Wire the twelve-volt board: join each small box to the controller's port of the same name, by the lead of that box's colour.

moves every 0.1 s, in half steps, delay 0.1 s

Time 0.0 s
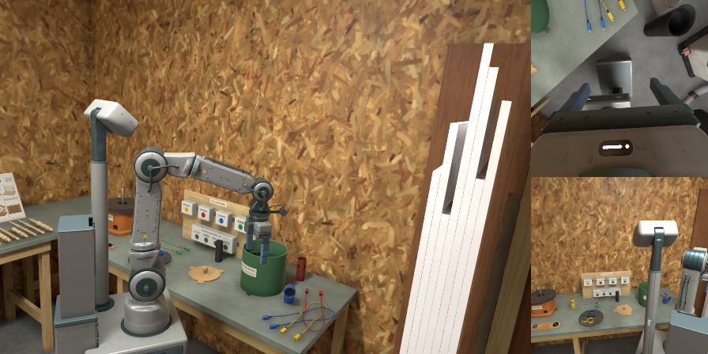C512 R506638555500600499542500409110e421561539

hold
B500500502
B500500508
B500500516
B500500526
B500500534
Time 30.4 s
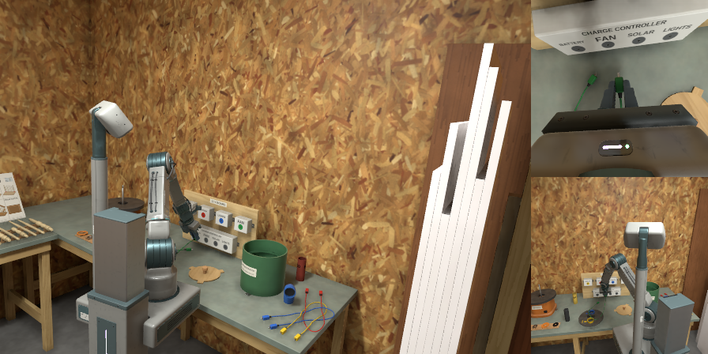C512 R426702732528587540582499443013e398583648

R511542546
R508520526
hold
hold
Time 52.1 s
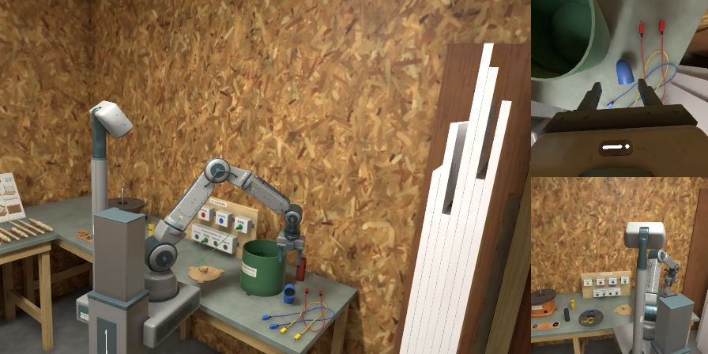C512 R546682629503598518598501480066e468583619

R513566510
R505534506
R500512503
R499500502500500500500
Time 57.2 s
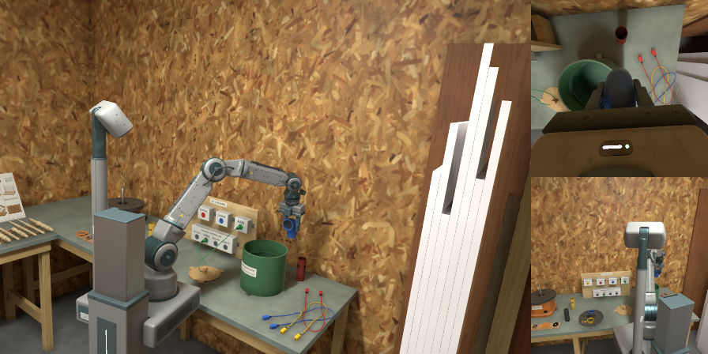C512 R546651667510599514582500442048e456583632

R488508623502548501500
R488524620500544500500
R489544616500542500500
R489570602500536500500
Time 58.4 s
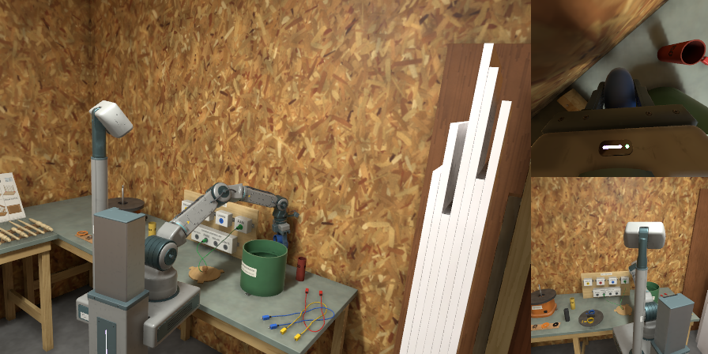C512 R541696714516599507540500408048e460618664

R500582500
R500556500
R500536500500500500519
R500518500
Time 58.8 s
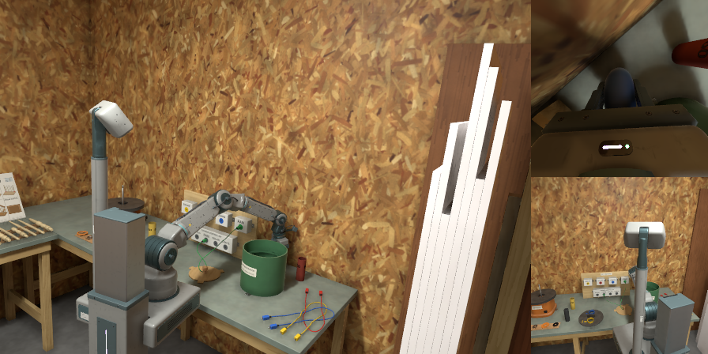C512 R541714714516599507540500408048e462626666

hold
hold
hold
hold
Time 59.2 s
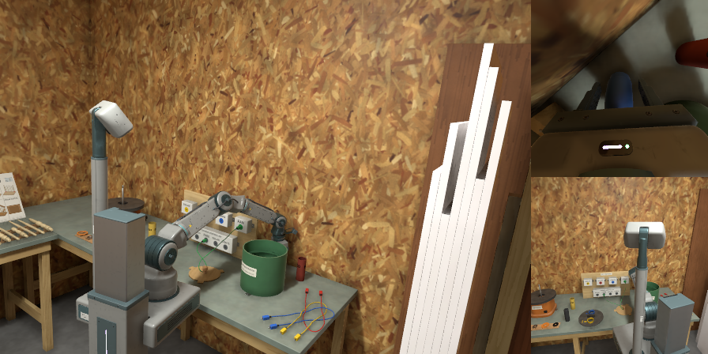C512 R541716714516599507540500408067e462627666

hold
hold
hold
hold
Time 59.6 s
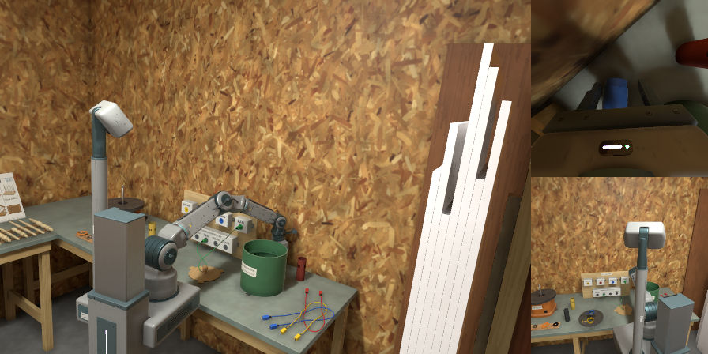C512 R541716714516599507540500408067e462627666

hold
hold
hold
hold
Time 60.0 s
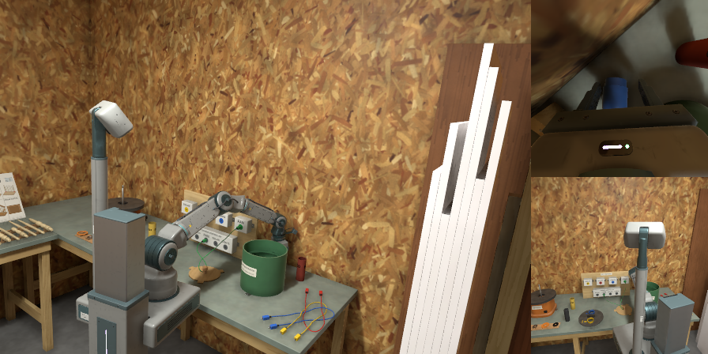C512 R541716714516599507540500408067e462627666

hold
hold
Re510492490
Re517484480
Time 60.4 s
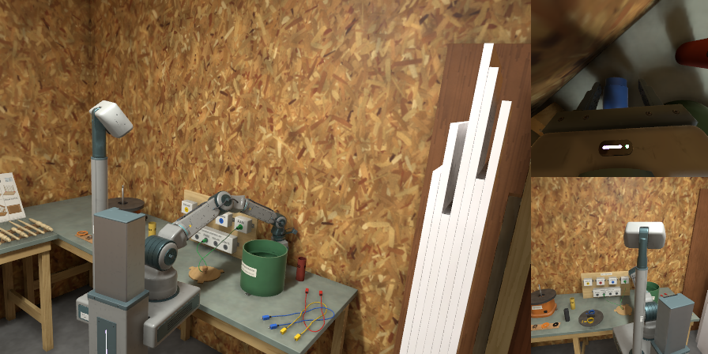C512 R541716714516599507540500408067e463627666

R501498498e522482477
Re521484478
Re519488481
hold
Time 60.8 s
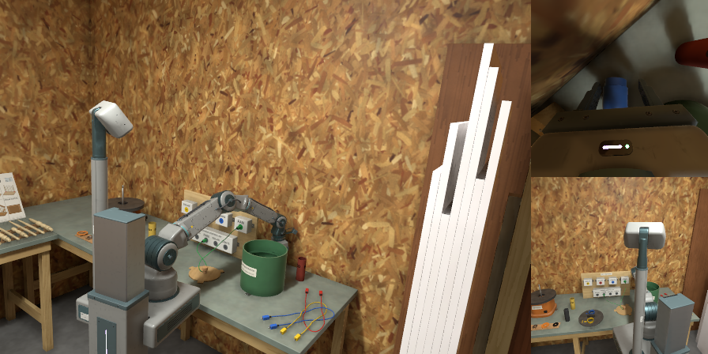C512 R541716714516599507540500408067e466624662

hold
R500500500
hold
hold
R497474498
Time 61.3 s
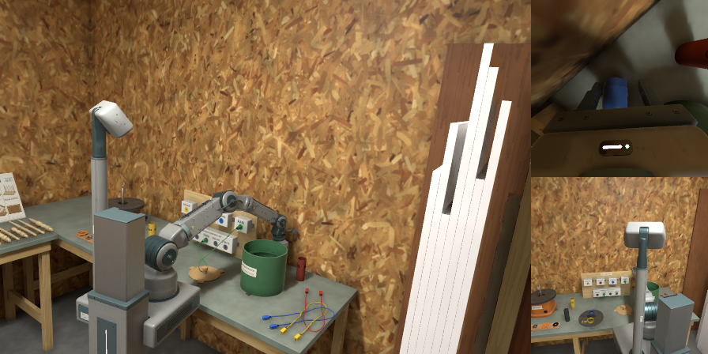C512 R541716714516599507540500409067e467623661

R492444497
R488406493
R487386490
R489370484
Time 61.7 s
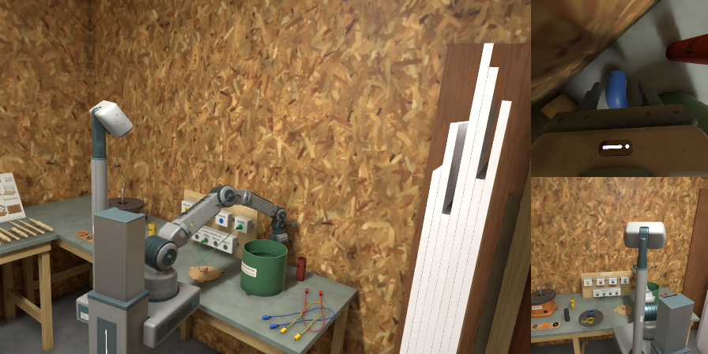C512 R540703714516598507540500409067e465617660

R493366480
R497368470
R501372458500502500500
R505382439501514498500
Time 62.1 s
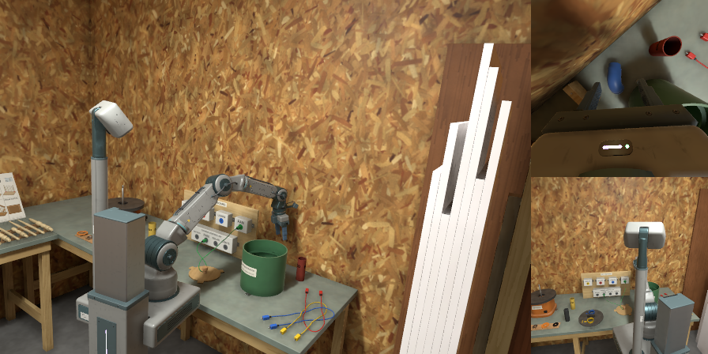C512 R539674708516598507540500408067e460600651

R509392424501528496492
R514412411501542496500
R518430399501550496492
R519452390500558493500
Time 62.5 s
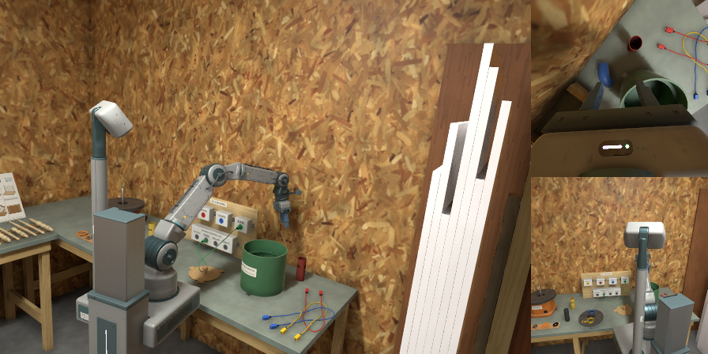C512 R541656693520598504520500402051e455591645

R519466387499562492491
R519480390499564492500
R522492389498566493492
R520504393496566492500
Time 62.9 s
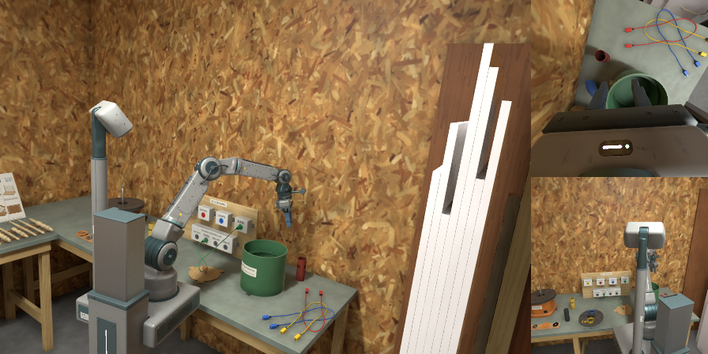C512 R545650668525596493471500404034e449582638

R517510396496568492500
R516518397495568494500
R519524397493568492500
R517530400492568494500e518528526
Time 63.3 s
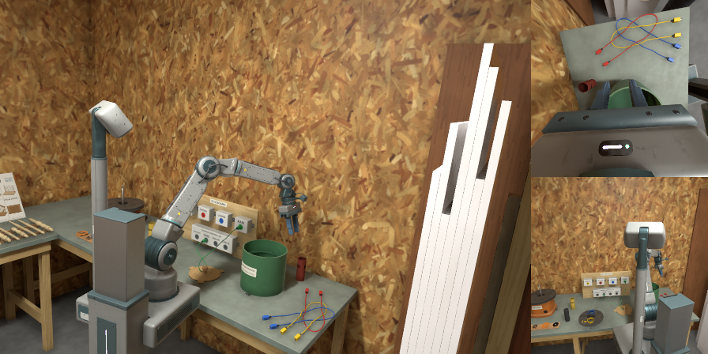C512 R548652649524595480435500424034e449582638

R513534405492568494500
R512540407492568497500
R512546407492568497500
R509550407491568498500
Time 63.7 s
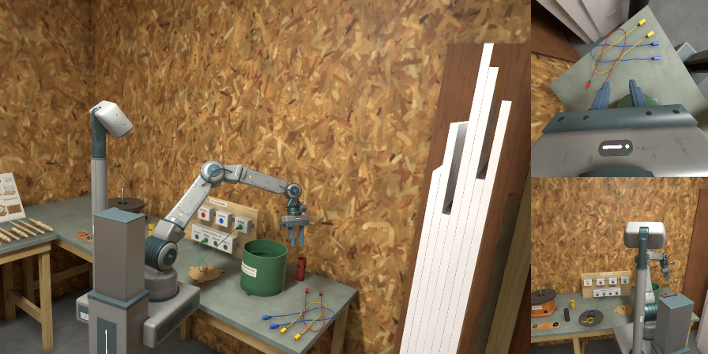C512 R551661627512592464405500468034e457591643

R507554410488568499500
R504562414490566500500
R500572416492564501500
R496578418492562501500
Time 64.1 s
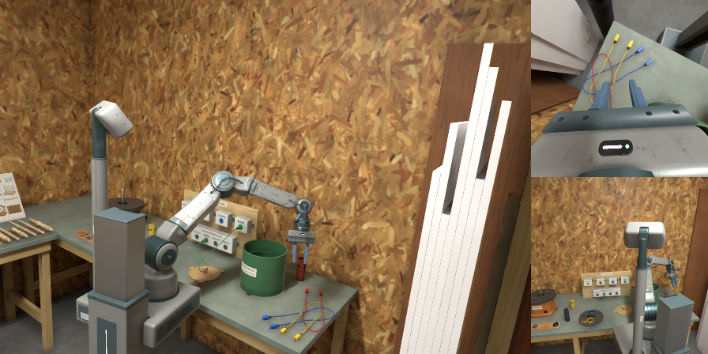C512 R552671612496590456400500509034e466599645

R493586422492558501500
R489596427493554502500
R484602431495548504500
R480606436496532502500
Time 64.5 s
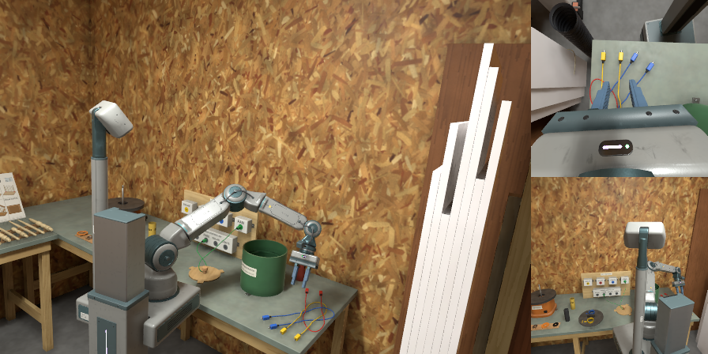C512 R549692594475587458414500551034e482616642

R478602442499516502500
R479584457
R484560471
R491532486
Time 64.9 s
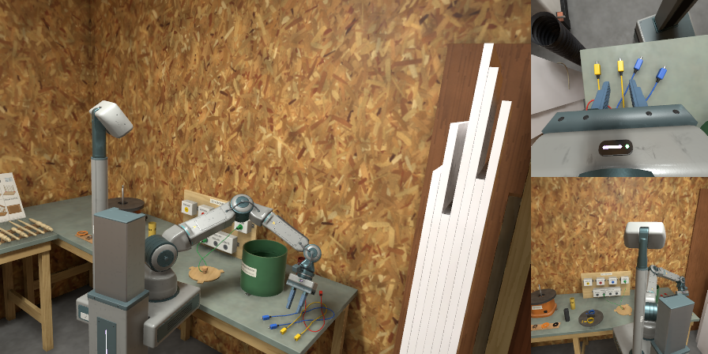C512 R545709585471587459418499557034e488623640

hold
hold
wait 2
R492510491500500500497
R483522483500500500495
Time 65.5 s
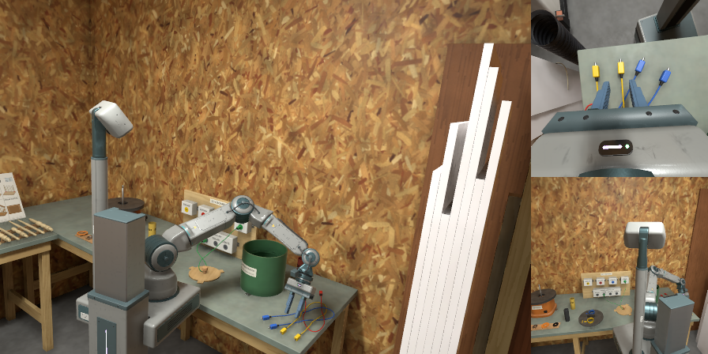C512 R545711584471587459418500557034e488623640

R475536474
R474540471498502499500
R477542473
R485536479
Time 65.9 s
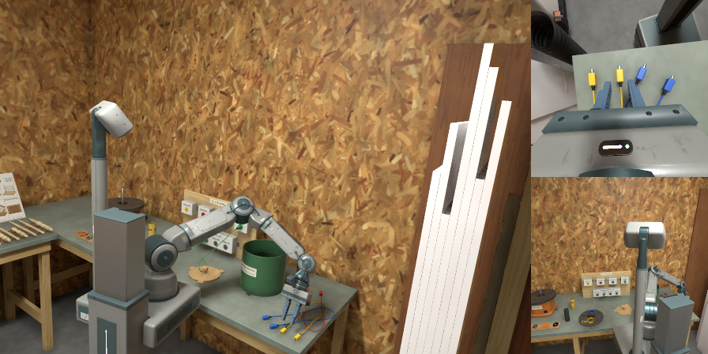C512 R541717580471587459418500557029e488625640

R491528486
R494518491500500500497
hold
R498502499
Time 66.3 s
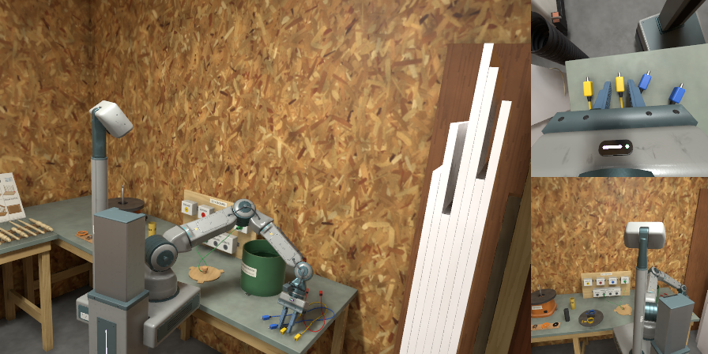C512 R538723576471586459418500558026e490627640

hold
R500500500500500500474
hold
hold
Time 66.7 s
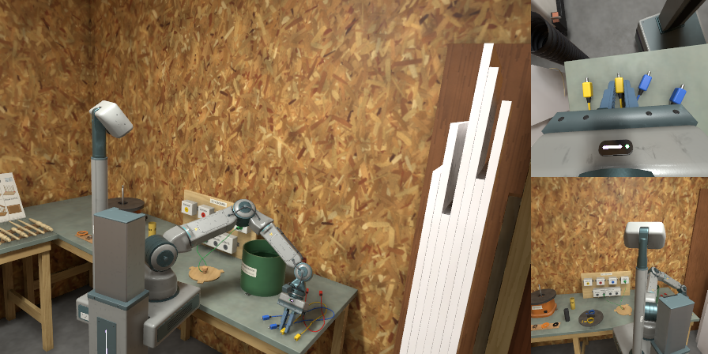C512 R538723576471586459418500558013e490627640

hold
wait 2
R499468504
R500434510
R503406517501496498500
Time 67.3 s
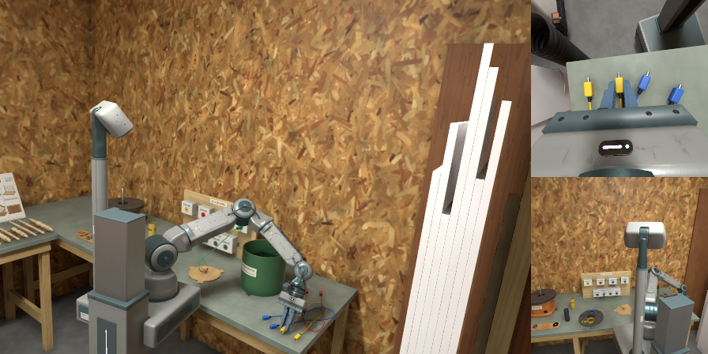C512 R538719577471586459418500558013e489626640

R502398521502494501500
R504382528500488500500e456440512
R506368532500482500500
R505360536500474500500
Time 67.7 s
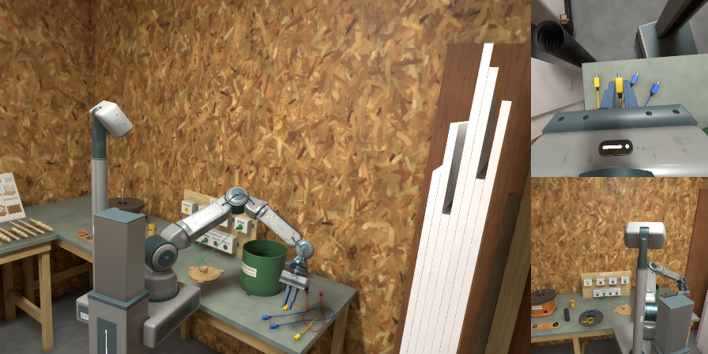C512 R539698581474587458415500552013e482614641

R507360535499472502500
R508362536499470502500
R507362538500468500500
R507362538500464497500
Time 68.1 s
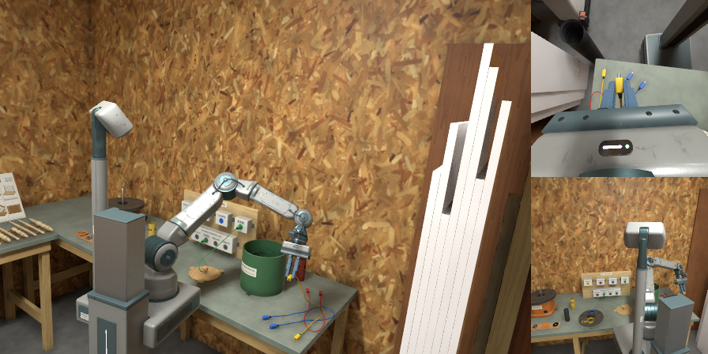C512 R541669589483587453406500534013e470600642

R509364539499462494500
R513366540498462486500
R513368540500462480500
R513370540499460477500
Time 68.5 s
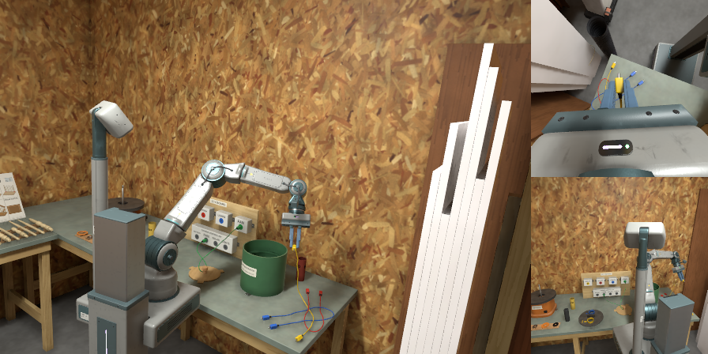C512 R543642597502587451401507509013e457587639

R514372538499458474500
R515372541497458473500
R515370541496458472500
R513370542493458472500
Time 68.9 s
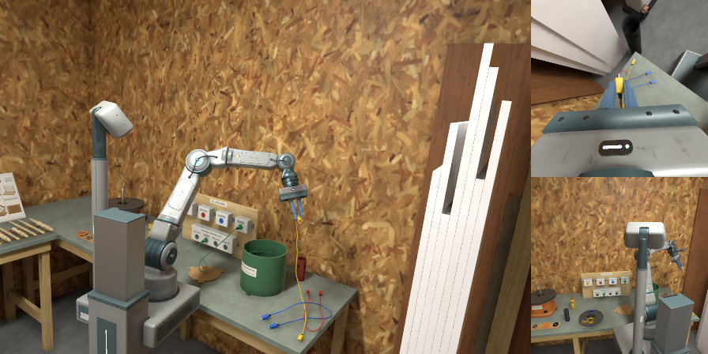C512 R546615606531584455405524479013e442576632

R513372542493458472500e449470465
R512372544493458472500
R512372544490458473500
R511370546489458472500
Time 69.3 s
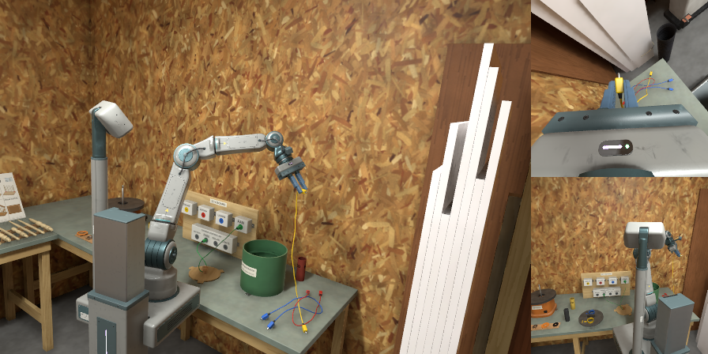C512 R549589615558573464422539452013e431570625

R510370547489458472500
R506370549489458472500
R503372550487458470500
R498372553487460468500
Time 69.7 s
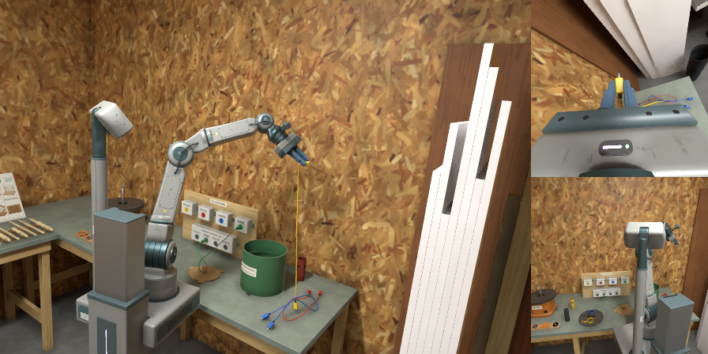C512 R550563624579557479448546429013e426566616

R492372558487460468500
R485374564485460469500
R480378567487460470500
R468384573489462472500
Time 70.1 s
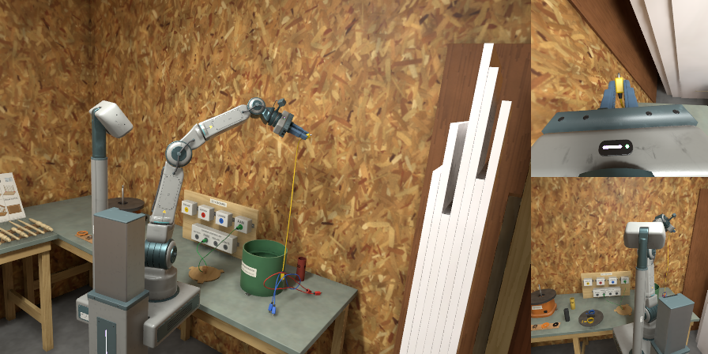C512 R548538637593538499480546413013e425564611

R457394578490462473500
R451416576491466476500
R451436566493472482500
R452452559495476486500
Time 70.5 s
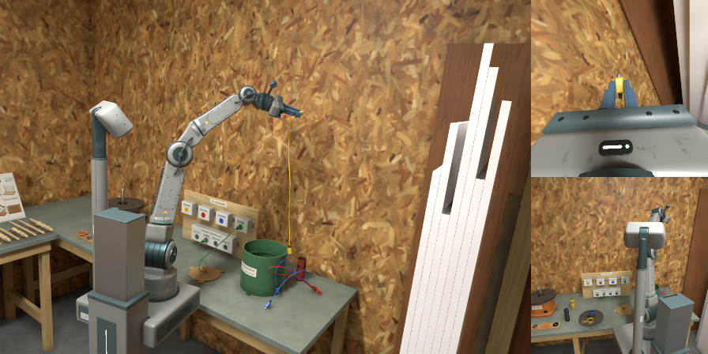C512 R540518652595522520510540409013e426564609

R456462552496478489500
R472478534498486493500
hold
hold
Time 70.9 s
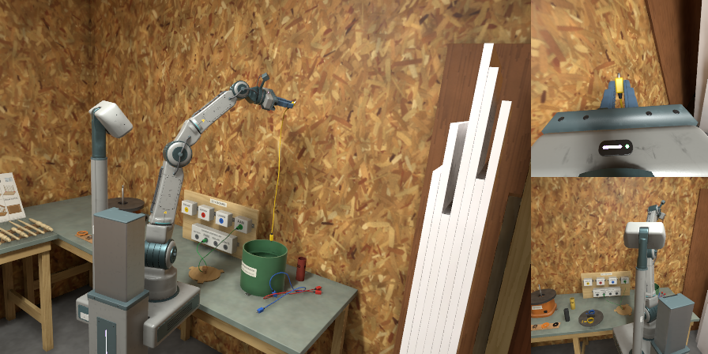C512 R532511660593517531523537410013e425564608

hold
hold
hold
hold
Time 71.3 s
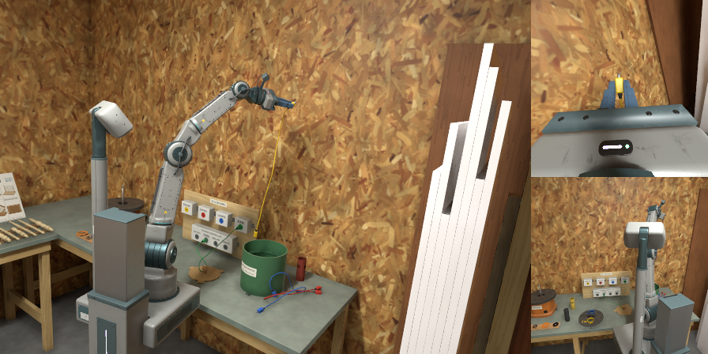C512 R532512660593517531523537410013e425564609

hold
hold
hold
hold
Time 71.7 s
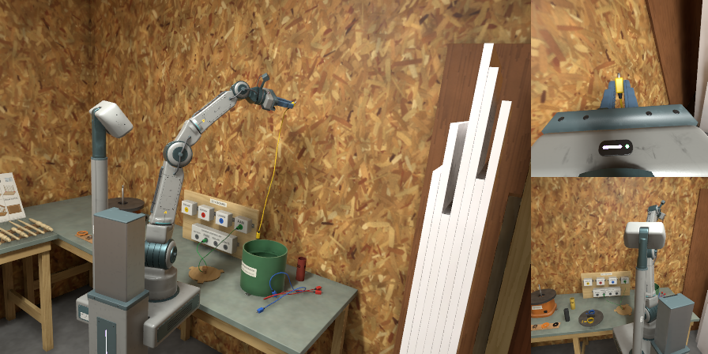C512 R532512660593517531523537410013e425564609

hold
hold
R476492522498490496500
R454484545496482495500
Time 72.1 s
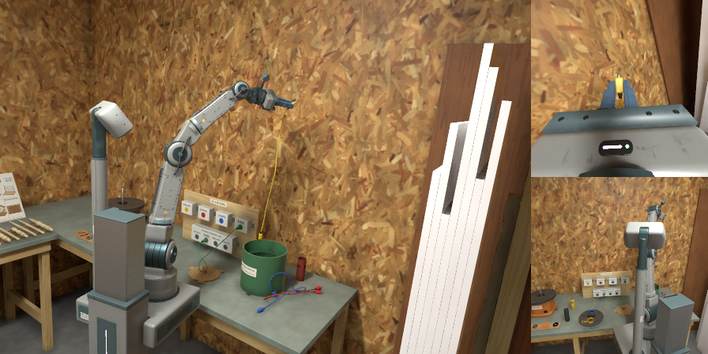C512 R531511662593516533525537410013e424564608

R432480562496476492500
R426482570496474492500
R412488582495468494500
R399494589495464494500
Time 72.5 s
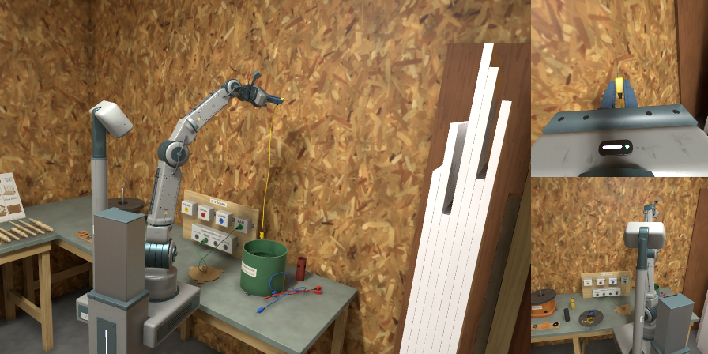C512 R519508674588513546540533415013e422563605

R390502595494462495500
R387508596494462495500
R387516593494464498500
R384524593494464498500
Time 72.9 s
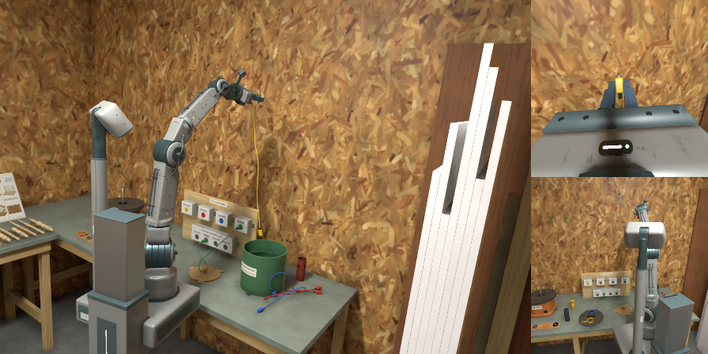C512 R493509695571513569564527428013e419562599

R385532589494464501500
R386538587493466502500
R386546587492468504500
R385552584489470504500
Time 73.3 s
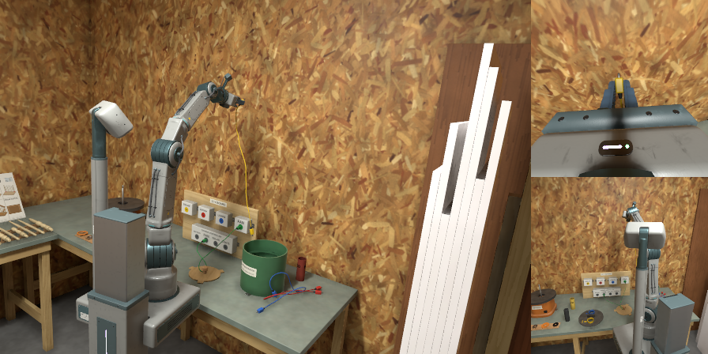C512 R473515711556517581577525442013e418562598

R387562578488474506500
R390570575488478509500
R396580570488484513500
R402590565486488515500
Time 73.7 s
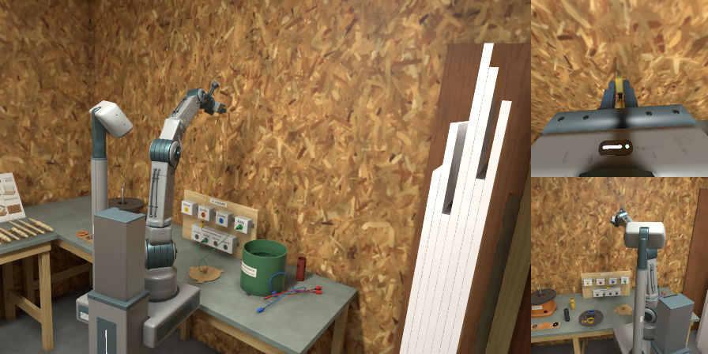C512 R448531728539527588585526455013e414562603

R413602557482492514500
R420612550479494515500e472506524
R432622542478496513500
R438630534476496512500
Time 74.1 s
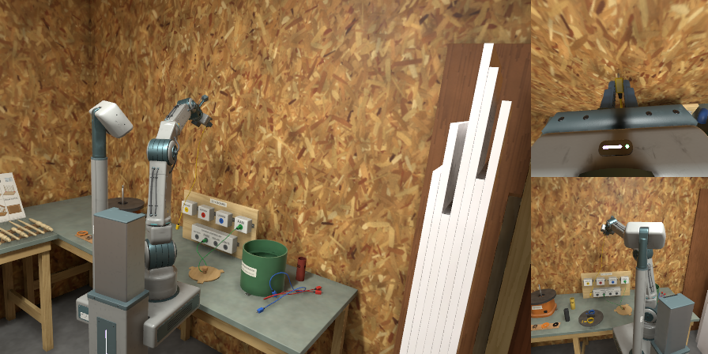C512 R431553739531542585585528455013e409563608

R453638523474498508500
R462642514471498506500
R471646506470498503500
R480646500470500503500
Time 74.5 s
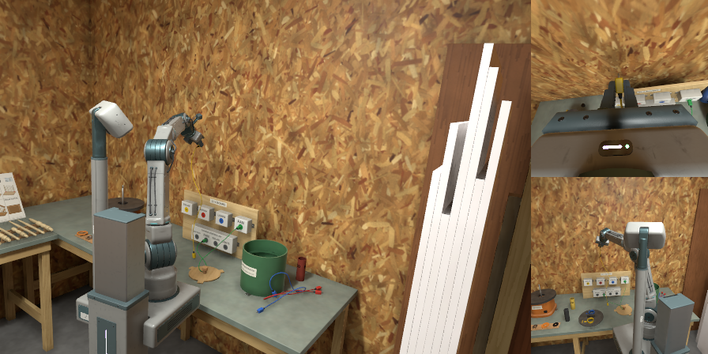C512 R422582742528559576584523451013e406564611

R491646496472500501500
R497646490472500501500
R501648486472500501500
R506646482470500503500
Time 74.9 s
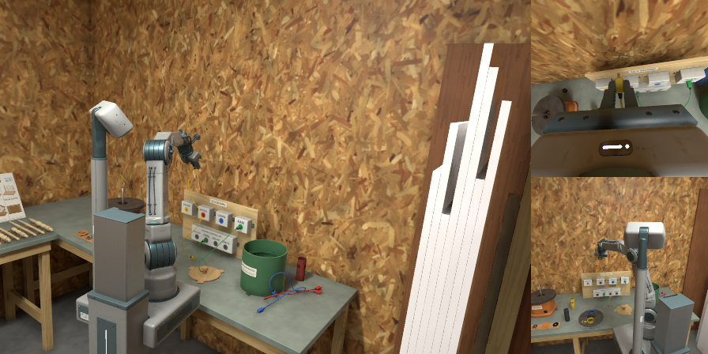C512 R421608741528571565584515448013e404565614

R511646478472500501500e480514537
R514646478472500501500
R515644476474500501500
R521642475477500501500
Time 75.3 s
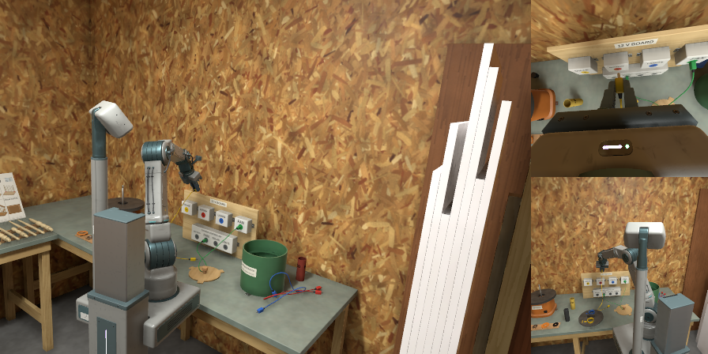C512 R424637736527583549584505445013e401567620

R525640476484500501500
R527640477492500501500
R528640479
R531638481
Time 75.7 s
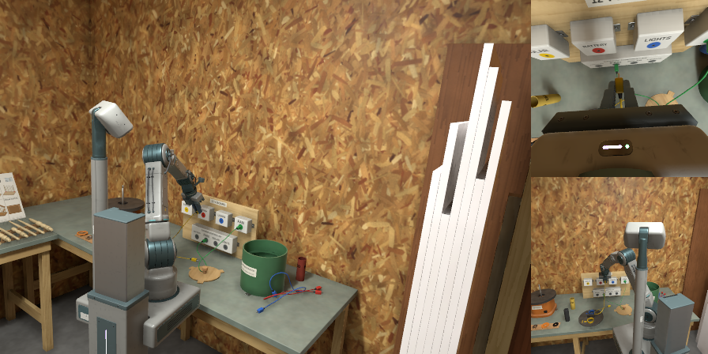C512 R429670731527587541584500445013e399573632

R533636482
R535632486
R535614493
R536594502
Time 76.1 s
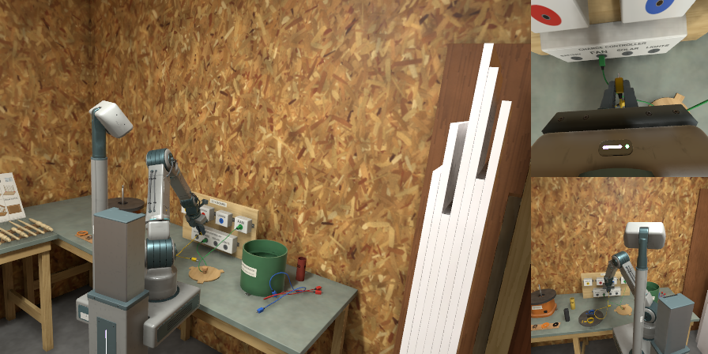C512 R435693728527587541584500445013e399579642

R534578508
R530566510
R520540507
R508514503
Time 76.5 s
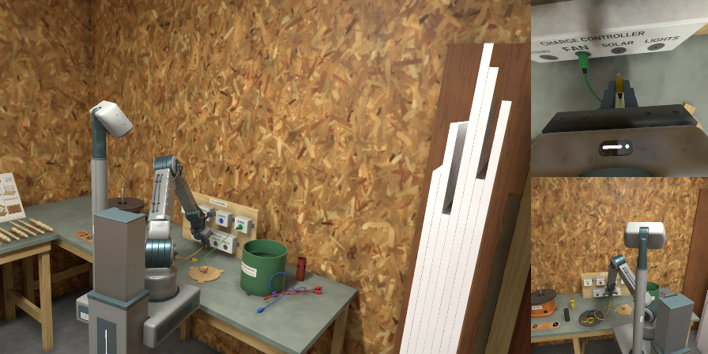C512 R442709729526587541584500445013e403587654

hold
hold
R500498500498500499500
hold
R500500500
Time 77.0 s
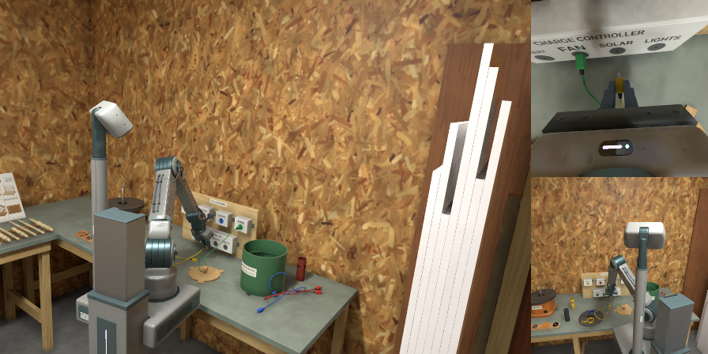C512 R442709730526587541584500445013e404589655

hold
R507500508
R518500523
R525500533
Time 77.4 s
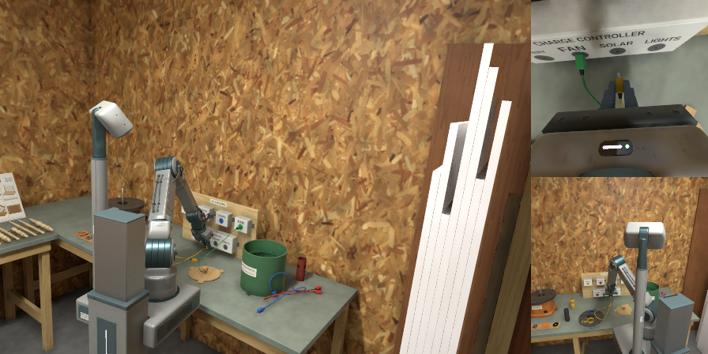C512 R442709730527587541584500445013e404589656

R525500536
R520498530
R517498527
R518498526
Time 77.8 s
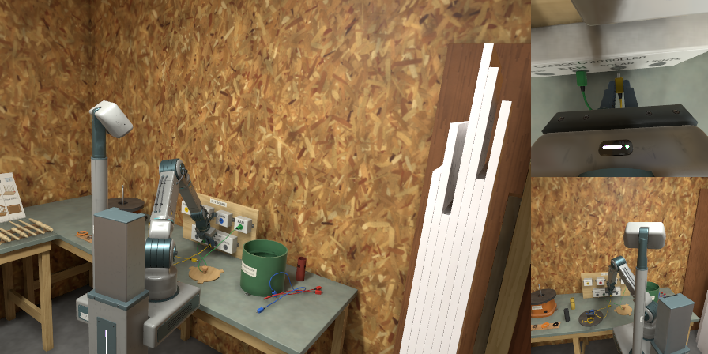C512 R447710737527588540584500445013e409592659

R519498529503500500500
R517498527
hold
R506498512
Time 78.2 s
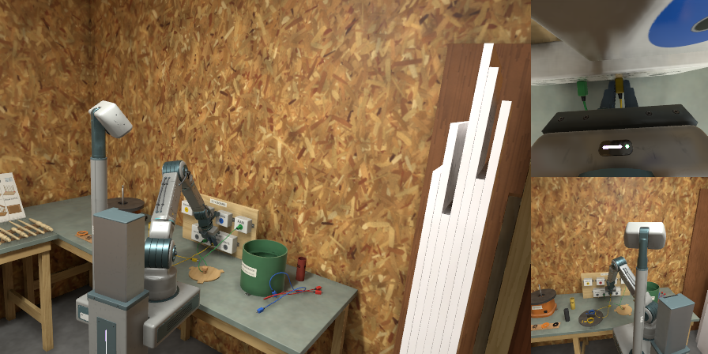C512 R449710740526588539583500445013e411594661

R498498499
R496498492
R496498492
R496498492
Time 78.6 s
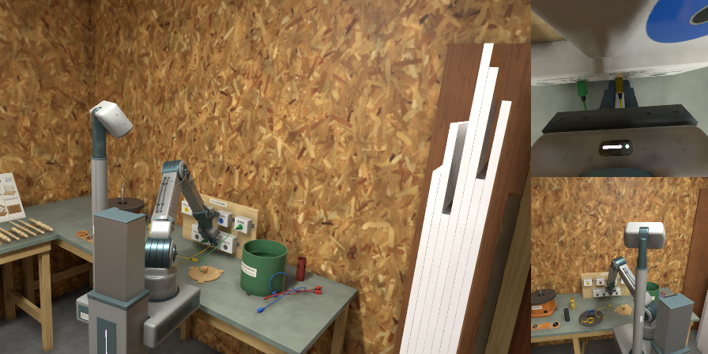C512 R449710740527587541584500445013e410593660

hold
hold
R498498496497500500520
R500498497
R500498500
